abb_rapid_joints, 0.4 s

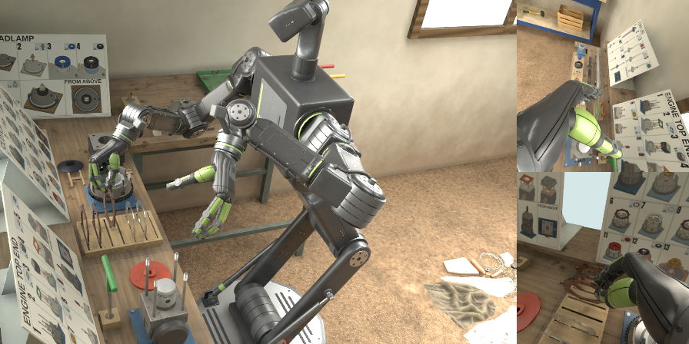R joints 29 23 -26 106 37 -69 46, 534 -72 149, 4 56 -83, 100 0 5, 0, tips 15 40 124, 25 53 125, 6 55 125, -10 42 56, -22 42 51. L joints 121 69 -94 122 -118 108 -15, 475 390 430, 79 -3 -61, 19 -94 29, 96, tips 15 12 123, 21 -106 124, 4 -106 125, -13 -107 122, -28 -104 102. Torso joints 440. Base. Camera 808 1262 1186, -40 -72 -57, -91 40 14
T_ROB_R: MoveAbsJ [28.9,23.3,-26.3,106.1,37.1,-68.7,46.1], vmax, fine, tool0;
T_ROB_R: g_MoveTo 0.0;
T_ROB_R: Set_thumb [15.0,40.4,124.4];
T_ROB_R: Set_index [24.6,53.5,125.3];
T_ROB_R: Set_middle [6.4,54.5,125.4];
T_ROB_R: Set_ring [-10.3,41.9,56.3];
T_ROB_R: Set_little [-21.8,41.7,51.3];
T_ROB_L: MoveAbsJ [121.0,69.5,-94.0,121.6,-118.1,108.2,-14.9], vmax, fine, tool0;
T_ROB_L: g_MoveTo 96.0;
T_ROB_L: Set_thumb [15.0,12.0,123.1];
T_ROB_L: Set_index [21.1,-105.7,124.2];
T_ROB_L: Set_middle [4.0,-106.2,125.3];
T_ROB_L: Set_ring [-12.6,-106.9,121.5];
T_ROB_L: Set_little [-28.2,-104.4,102.2];
Set_torso [440.0];
Set_base [0.0,0.0,0.0];

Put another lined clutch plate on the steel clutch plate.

T_ROB_R: MoveAbsJ [22.4,30.3,-20.9,118.7,35.2,-59.3,41.9], vmax, fine, tool0;
T_ROB_R: Set_thumb [16.9,54.7,119.2];
T_ROB_R: Set_index [22.5,46.0,122.3];
T_ROB_R: Set_middle [5.4,47.0,122.0];
T_ROB_R: Set_ring [-10.5,42.1,55.9];
T_ROB_R: Set_little [-21.1,41.0,52.1];
T_ROB_L: MoveAbsJ [121.0,69.5,-94.0,121.5,-118.2,108.1,-15.0], vmax, fine, tool0;
Set_base [-0.1,0.2,0.0];
